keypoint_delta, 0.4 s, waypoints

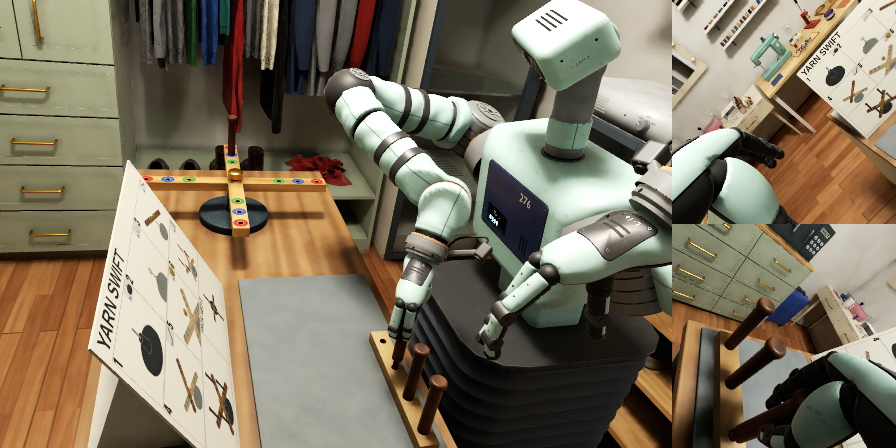R 172 519 602, 0 100 0, -51 0 -86, 12, tips 13 25 104, 21 49 105, 5 50 105. L 199 255 308, 0 100 0, 97 0 24, 81, tips 13 10 103, 18 -89 104, 3 -90 105. Base. Camera 626, 6 50 87, 99 -13 0

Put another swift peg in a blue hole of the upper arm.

R463460533496499489505499511t500506498i499498499m500497499 L501500500499500500499500500
